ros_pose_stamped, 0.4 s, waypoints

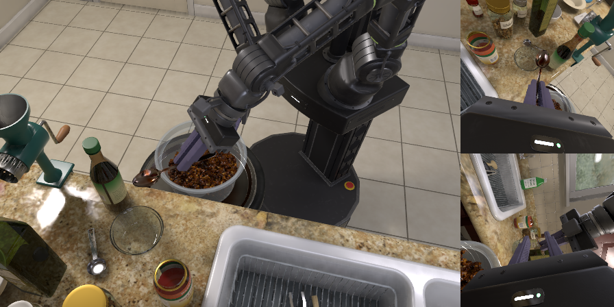R 521 204 168, 76 64 -9, 1 12 99, 37. L 633 214 176, 57 -14 -81, -8 -99 12, 8. Camera 794 661 810, -32 -52 -79, -85 53 0
right_pose: {position: {x: 0.5214, y: 0.2045, z: 0.1683}, orientation: {x: 0.284, y: 0.681, z: 0.600, w: 0.310}}
right_gripper: {position: 0.0367}
left_pose: {position: {x: 0.6330, y: 0.2141, z: 0.1761}, orientation: {x: 0.951, y: -0.021, z: 0.302, w: 0.069}}
left_gripper: {position: 0.0076}

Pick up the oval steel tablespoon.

right_pose: {position: {x: 0.5436, y: 0.2107, z: 0.1658}, orientation: {x: 0.282, y: 0.681, z: 0.599, w: 0.313}}
right_gripper: {position: 0.0337}
left_pose: {position: {x: 0.6330, y: 0.2142, z: 0.1761}, orientation: {x: 0.951, y: -0.021, z: 0.302, w: 0.068}}
left_gripper: {position: 0.0002}
